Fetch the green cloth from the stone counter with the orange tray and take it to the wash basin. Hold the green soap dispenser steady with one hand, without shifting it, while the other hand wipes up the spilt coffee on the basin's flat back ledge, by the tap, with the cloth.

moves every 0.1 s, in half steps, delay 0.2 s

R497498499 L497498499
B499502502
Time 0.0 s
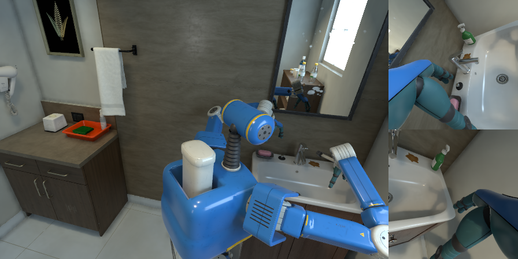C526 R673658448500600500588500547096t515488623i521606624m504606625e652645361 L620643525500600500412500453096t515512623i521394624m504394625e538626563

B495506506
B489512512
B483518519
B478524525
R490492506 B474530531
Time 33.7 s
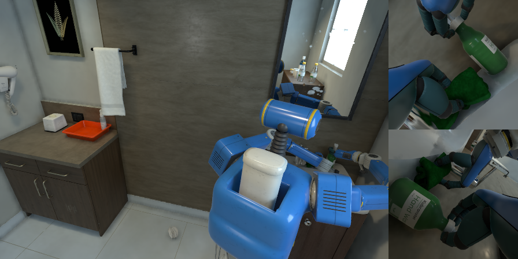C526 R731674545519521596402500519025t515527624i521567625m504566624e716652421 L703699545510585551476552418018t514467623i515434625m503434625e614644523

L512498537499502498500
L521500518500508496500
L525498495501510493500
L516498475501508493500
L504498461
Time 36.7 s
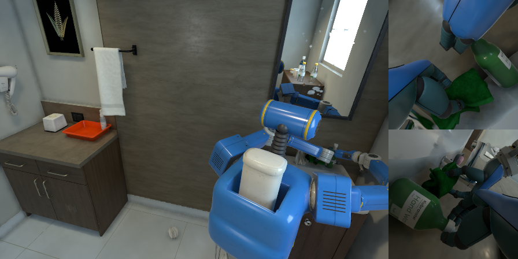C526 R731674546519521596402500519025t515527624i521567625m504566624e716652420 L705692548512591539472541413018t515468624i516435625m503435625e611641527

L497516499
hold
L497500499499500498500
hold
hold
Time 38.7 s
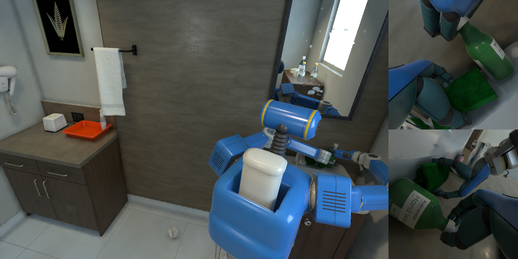C526 R731674546519521596402500519025t515527624i521567625m504566624e716652420 L705697549512592537472539412065t515493624i521413625m504414625e611643526

Rt500502500i500498500m500499500 L496494497t500496500i500502500m500501500
R496496497t500499500i500501500m500501500 L496492497t500506500i500494500m500496500
Rt500497500i500503500m500503500 L495486496t500512500i500490500m500492500
R496496497t500495500i500505500m500506500 L493480492t500511500i500491500
R495496496t500483500i500516500m500516501e501502502 L490468487t500507500e500478500
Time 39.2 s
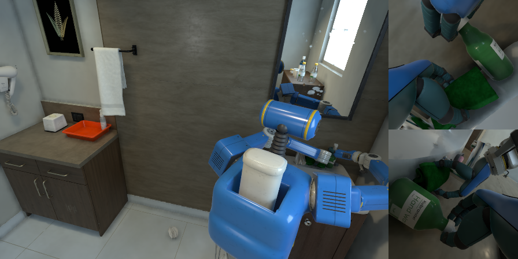C526 R731674545519521596402500519027t515525625i521568625m504567624e716652420 L705697549512592537472539412061t515489625i521415626m504413625e611643527

Ri500514500m500515501 L488456479
R496494493t500489500 L482448469
R494492490 L479446454
R492490477 L478448439
R490484462 L477450426
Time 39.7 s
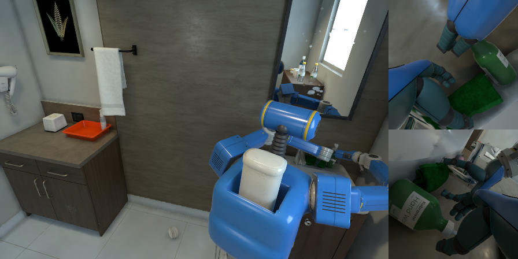C526 R731674544519521596402500519059t515509625i521584625m504583625e716652419 L703688543513592538472540413076t515499625i521408626m504408625e610636528

R487478443 L479454413e513470479
R484476431 L480458406
R482474423 L481460408
R482474423 L485464415e521468463
R482474427 L487472436e517462465
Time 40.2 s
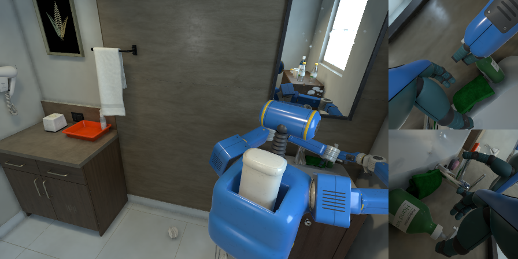C526 R728670532519521596402500519060t515509625i521584625m504584625e717648404 L698677523513592537472540413076t515499625i521408626m504408625e613629524

R485476435 L491482459e511462471
R487482452 L492490482e506478483
R491488471
R493494488
hold
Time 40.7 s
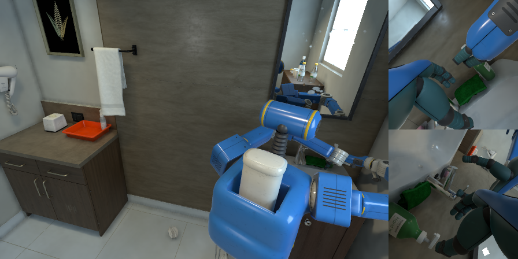C526 R725665516519521596402500519060t515509625i521584625m504584625e715642390 L696672511513592538472540413076t515499625i521408626m504408625e615622518

hold
hold
hold
hold
L497498499
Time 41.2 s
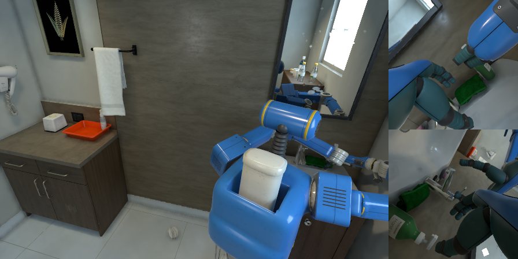C526 R725665515519521596402500519060t515509625i521584625m504584625e714642389 L696672512512592537472539412076t515499625i521408626m504408625e615622518

hold
hold
hold
hold
hold
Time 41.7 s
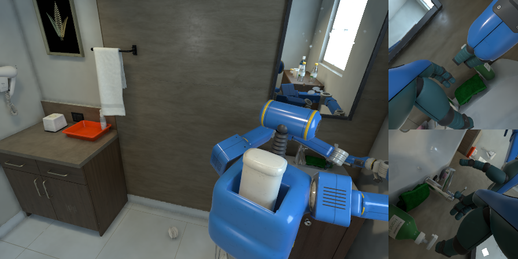C526 R725665516519521596402500519060t515509625i521584625m504584625e714642389 L696672512512592537472539412076t515499625i521408626m504408625e615622518

hold
hold
L497496499
hold
hold
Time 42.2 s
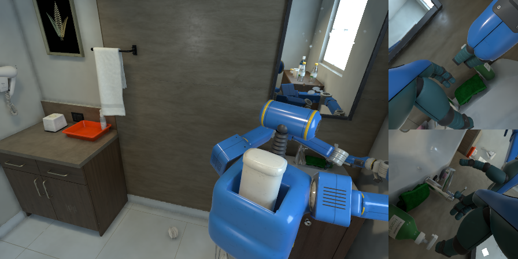C526 R725665516519521596402500519060t515509625i521584625m504584625e715642389 L696672512512592537472539412076t515499625i521408626m504408625e615622518

hold
hold
hold
hold
hold
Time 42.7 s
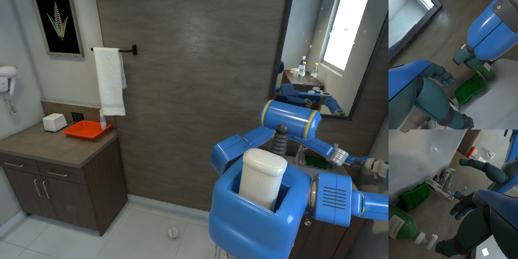C526 R725665516519521596402500519060t515509625i521584625m504584625e715642389 L696672512512592537472539412076t515499625i521408626m504408625e615622518

done
